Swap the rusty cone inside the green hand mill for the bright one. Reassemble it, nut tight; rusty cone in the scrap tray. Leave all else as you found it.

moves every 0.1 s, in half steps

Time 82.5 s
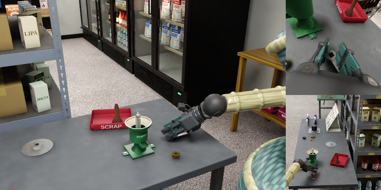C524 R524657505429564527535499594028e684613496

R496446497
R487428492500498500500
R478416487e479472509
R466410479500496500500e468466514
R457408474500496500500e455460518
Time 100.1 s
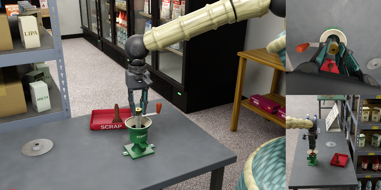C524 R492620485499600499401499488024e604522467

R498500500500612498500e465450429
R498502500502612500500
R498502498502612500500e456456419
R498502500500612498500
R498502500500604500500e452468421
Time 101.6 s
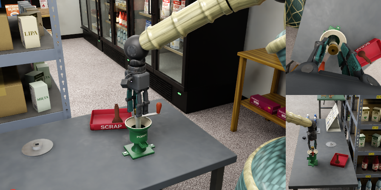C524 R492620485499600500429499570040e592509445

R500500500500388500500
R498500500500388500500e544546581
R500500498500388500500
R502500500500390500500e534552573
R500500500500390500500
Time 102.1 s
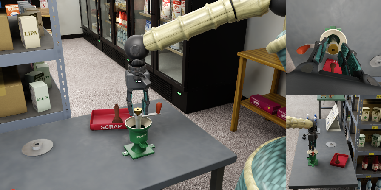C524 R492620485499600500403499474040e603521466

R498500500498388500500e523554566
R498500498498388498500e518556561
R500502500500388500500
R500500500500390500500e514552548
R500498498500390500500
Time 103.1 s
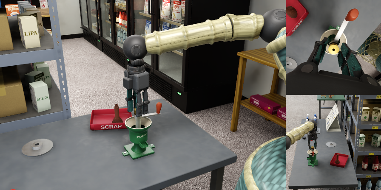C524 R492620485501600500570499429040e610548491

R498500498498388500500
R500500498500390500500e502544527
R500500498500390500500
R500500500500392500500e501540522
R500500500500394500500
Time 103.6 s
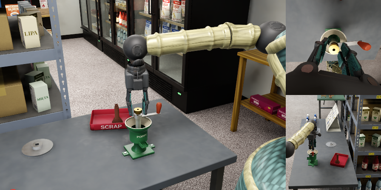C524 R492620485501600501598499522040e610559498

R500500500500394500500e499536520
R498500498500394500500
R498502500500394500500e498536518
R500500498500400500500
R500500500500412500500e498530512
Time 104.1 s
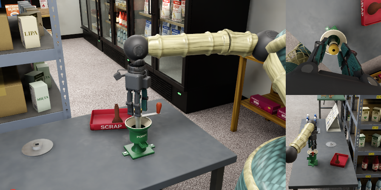C524 R492620485499600501538499592040e610568502

R500500500500442500500
R500500500500476498500
hold
R498500498500500500500
R498500500500500500460
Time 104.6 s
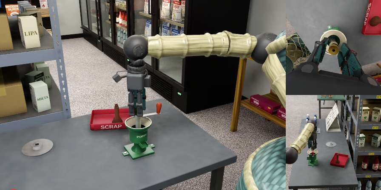C524 R492620484500600501521499598040e610570503

R500500500500506500500
R500498500500514500500
R501498496500544500500e501490496
R501500496500580500500
R501500496500600500500e502468486
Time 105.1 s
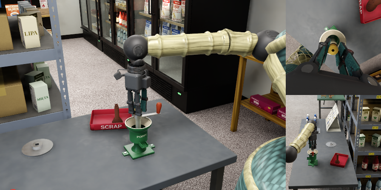C524 R492620485500600501559499581026e610567502

R499500496500606500500
R499500496500608500500e502468484
R499500496500608500500
R499500496500608500500e500466482
R497500495502608500500
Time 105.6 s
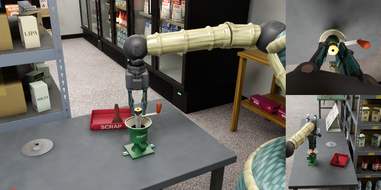C524 R492620485501600500600499495026e610558497

R497500495500608500500e499462478
R497500495502610500500e499462478
R497500495502612500500
R495500495500614502500e496456471
R494500497502614502500
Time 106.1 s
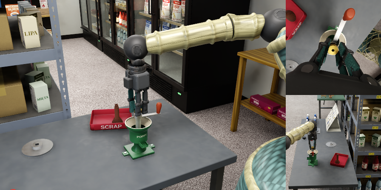C524 R493621485501600499547499412026e610547491

R494500497502614500500e494454467
R494500499502612500500
R494500499502612502500e491452460
R494500499502614502500
R494500501502614500500e486448452
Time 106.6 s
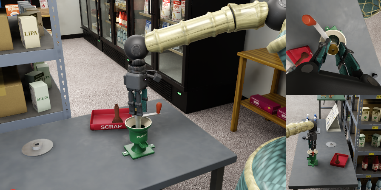C524 R492621484500600498448498414026e608535481

R496500501502614500500
R496500501502614500500e482446443
R496500501504612501500
R498500502502612500500e475448434
R498500502502614498500e469450431
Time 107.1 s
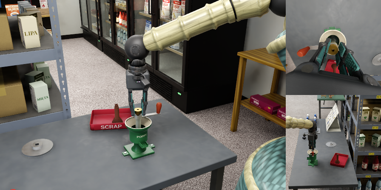C524 R492621484499600498400499501026e603521466

R498500502502614498500
R500500502502614498500e456450419
R500500502502614498500
R500500502502608498500e451462417
R502500500502596498500
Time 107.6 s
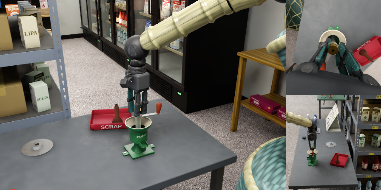C524 R492621485498600500449499586026e592509446

R502500500500574498500
R502500500500538498500
R502500500500512498500
hold
hold
R500500500500500500500
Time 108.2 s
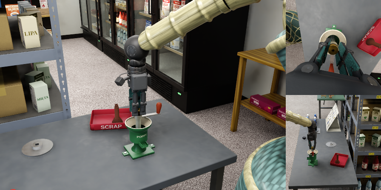C524 R492621485499600500473499596026e587506437

hold
hold
hold
R500500500500490500514
R502500498500476498500
R502498498500442498500e528514544
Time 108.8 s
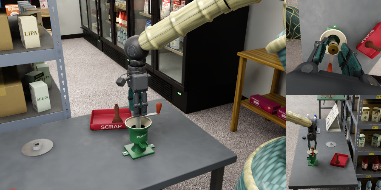C524 R492621485499600500461499592040e588507439

R500498500500408500500
R500500502500392500500e549536583
R500502500500388500500
R498500498500388500500e542546580
R500500498500388500500
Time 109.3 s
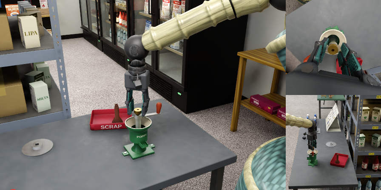C524 R492621484499600500401499515040e600516459

R502500500498390500500e532552573
R500500500498390498500e527556570
R498500500500388500500
R500502500500388500500e520554557
R500500498500388500500
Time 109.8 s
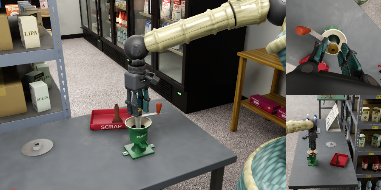C524 R492621485500600499437499423040e607530476

R500500500500388500500e511552550
R498500498500388500500
R500500498500390498500e507550541
R500500498500390498500
R500502500498388500500e505550537
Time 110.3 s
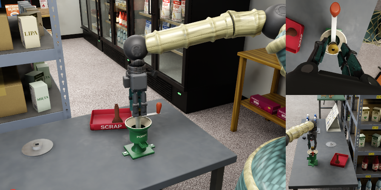C524 R492620485501600500535500406040e610543488

R500500500498388500500
R500500500500388500500e502546531
R498500498500388500500
R500502498500388500500e500544526
R500500500500390500500
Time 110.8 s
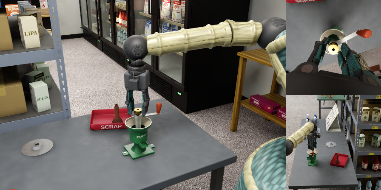C524 R492621485501600500599499483040e611555496

R500500500500392500500e499538522
R500500498500394500500
R500502498500394500500e497538520
R500500498500394498500
R498500500500394500500e496536516
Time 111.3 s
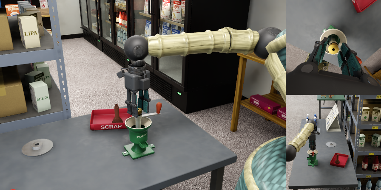C524 R492621484500600501568499573040e611565501

R498500500500402500500
R500500500500412500500e498532514
R500500500500440500500
hold
R500500498500496500500
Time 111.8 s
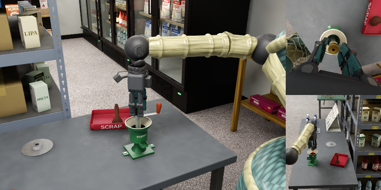C524 R492621485499600501521499598040e610571504

hold
R500500500500500500460
R498500500500506500500
R498498500500514500500
R500498498500544500500
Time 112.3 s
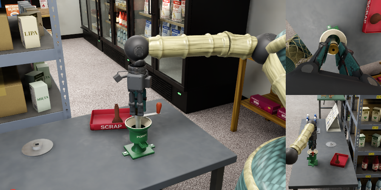C524 R492621485500600501529500596025e610570503

R500498498500580500500e501476490
R500498498500600500500
R500498498500606500500e500466484
R500498498502608498500e498468484
R500498498500608498500
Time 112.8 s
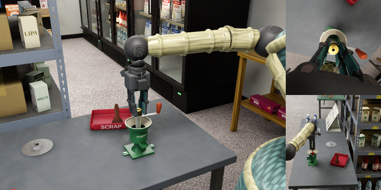C524 R492621485500600500594500533025e611563500

R500498498500606500500e499462480
R500498498500606498500
R500498498500608498500e497462477
R500498498500610500500
R500498498500610500500e497460475
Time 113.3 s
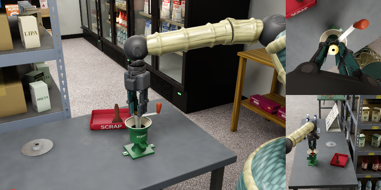C524 R492621485500600500579500438025e611552494

R500498498500612498500
R500498498500612498500e494456469
R500498498500612498500
R500498498500612500500e493454465
R500498498500612500500
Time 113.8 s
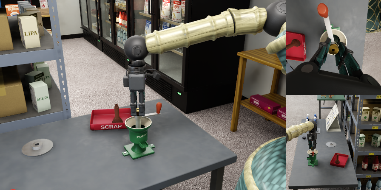C524 R492621485500600499487499401025e610540486

R500498498500612500500e489452460
R500498498500612498500
R500498498500612500500e484450451
R501498496500612500500
R500498498500612500500e478450442
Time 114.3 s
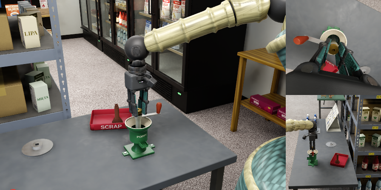C524 R492621485499600499408499462025e606527473

R500498498500612500500
R500498498500612500500e471450433
R501498496500612500500
R501498496500610500500e462454424
R501498496500610500500
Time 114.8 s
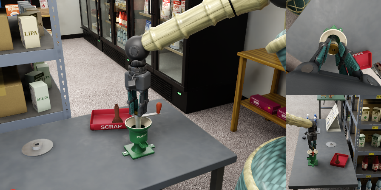C524 R492621485499600500420499560025e598514455

R500498498500608500500e454462421
R500498498500596498500
R500498498500574498500e463478443
R500498498502538500500
hold
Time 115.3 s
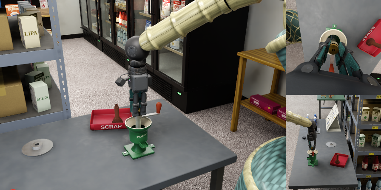C524 R492621485499600500472499596025e588507439

hold
R500498498500492498515
R500498498500478498500
R500498498502442500500e529516542
R500500498500408500500
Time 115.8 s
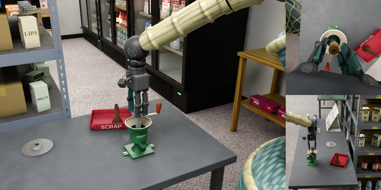C524 R492621484499600501445499584040e591508443

R500500502500390500500e549540583
R498500500500388500500
R498500498498388500500e542548580
R500500498498388500500e536550580
R500502502500390500500e532552573
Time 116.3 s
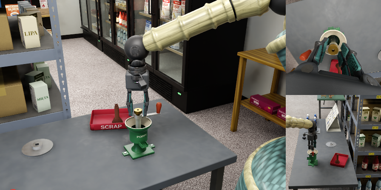C524 R492621484499600499400499494040e602520464

R500500500500390500500
R500500498500388500500e522554560
R498500500500388500500
R500500500500390498500e513554554
R498500498500388498500
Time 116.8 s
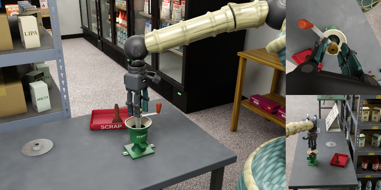C524 R492621484500600500454500411040e608534480

R498500500498388500500e510552546
R500500500498388500500
R500500500500388500500e507548537
R500500498500388500500
R500500498500390500500e502548533
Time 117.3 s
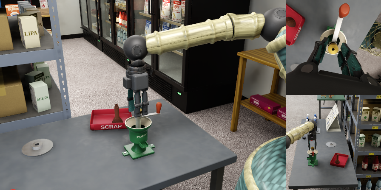C524 R492621484501600500554499416040e610547490

R500500498500390500500
R500500500500388500500e500544526
R498500500500388498500
R498502500500390498500e497542524
R498500498500392500500
